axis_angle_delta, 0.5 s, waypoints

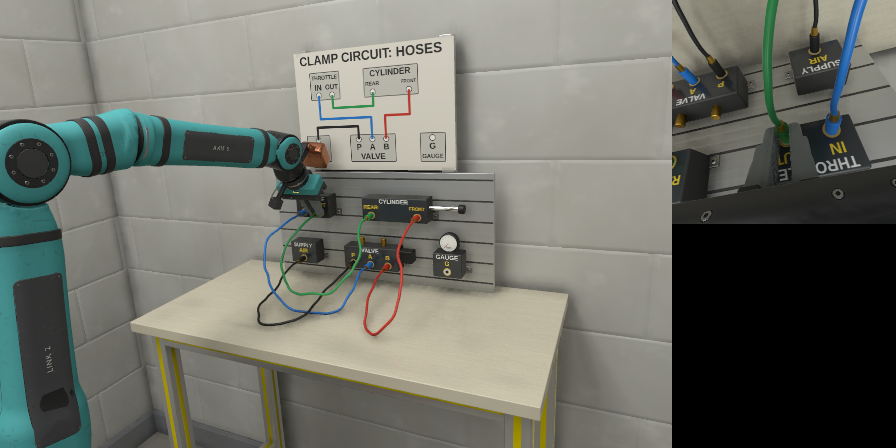R 778 132 200, 59 19 -78, -30 95 1, 12. Camera -77 -859 500, 66 71 -25, 72 -69 -7

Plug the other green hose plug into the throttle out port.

position: 1.0 0.3 -0.1; rotation: 0.13 -0.95 -0.30 0.4; gripper: 0.0
